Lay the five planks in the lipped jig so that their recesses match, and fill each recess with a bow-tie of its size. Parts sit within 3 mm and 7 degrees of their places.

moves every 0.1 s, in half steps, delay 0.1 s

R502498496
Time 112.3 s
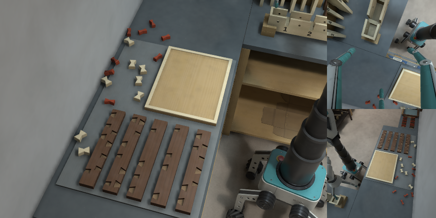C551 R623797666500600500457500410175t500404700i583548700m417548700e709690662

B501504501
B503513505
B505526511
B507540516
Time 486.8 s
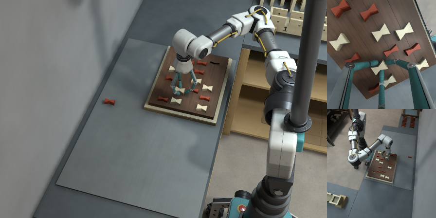C551 R529849560502600500523500403025t500481699i517510699m484510699e607785605

R502472498500506502500
R498470502500530502500
R494478508500564502500
R492490512502582502500
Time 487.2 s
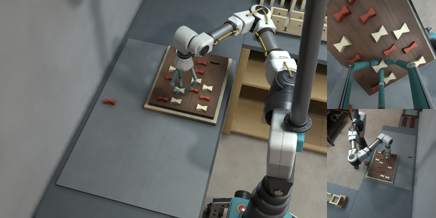C551 R529845561501600500513500401026t500481700i516510699m483510700e608784605

R492498510502574502500
R496506506500548502500
R498518502500524500500
R502532500
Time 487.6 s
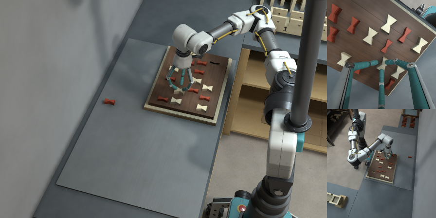C551 R527845563500600500474500403025t500481700i517509699m484510699e608784605

R502546500m499499500e508508502
R502552500i500501502
R502546500i500502502
R504544500i501504504m498501503
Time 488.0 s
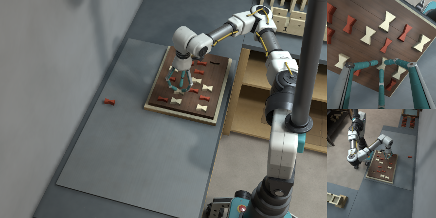C551 R527847562498600500472500404022t500481700i515507696m485508697e608784605

Rm497502504
Ri504506506
Ri506507507m495503506
Ri507507507m495504506
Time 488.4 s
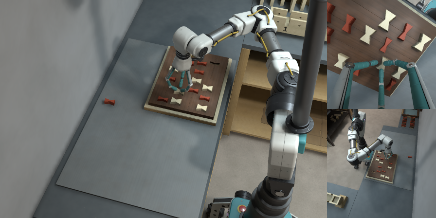C551 R526848562498600500472499404020t500481700i512506696m486508696e608784605

Ri509508508m494504507
Ri510509508
Ri512509508m492504507
R508542502t500498500i515511507m490506506
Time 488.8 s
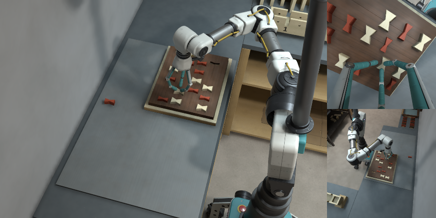C551 R526847562497600500472499404019t500481700i511507697m486508698e609784605

R508538502i517511507m489506506
R508524500i518512507m487506506
R506504498i520511507m486505506
R500488496i521511507
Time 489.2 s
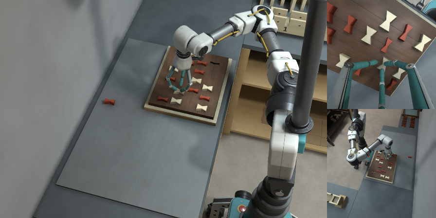C551 R527847563498600500471499404023t500479700i511510698m486511699e609784605

R486478492502494496500i522510506m485504505
R460478487502488498500i516506503m490503502
R428480481502480500500i501499499m505498497
R398488478500476500500i488493496m509496496
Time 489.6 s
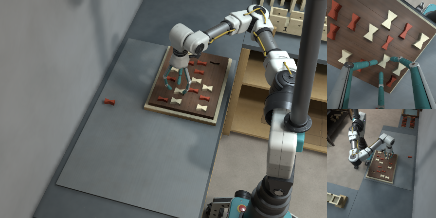C551 R523844563500600500475500403048t500479700i534520705m472515704e605784604

R374494476500470500500i486492495m508497496e385494466
R361498475500468500500e379494456
R357496475502466502500e375494446
R357498473502466502500e379498438
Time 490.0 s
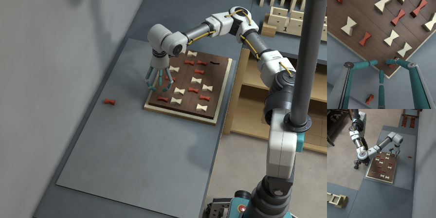C551 R501843559501600500493500400030t500479700i519511700m481511699e586782599

R355500475502466502500e383500430
R355500475500466502500e384500420
R357500475500466502500e386500410
R366500477500468504500e394500406
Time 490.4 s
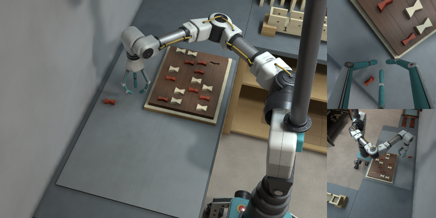C551 R476843555501600500513499401030t500479700i519511699m481511699e564781587

R380502478502472504500e406500406
R408510484502478504500
R440520489502486502500
R468530495
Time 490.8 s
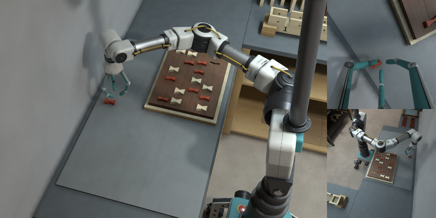C551 R454845551501600500530500405030t500479700i519511699m481511699e545781568

R488534498
R498530498
R502520498
hold
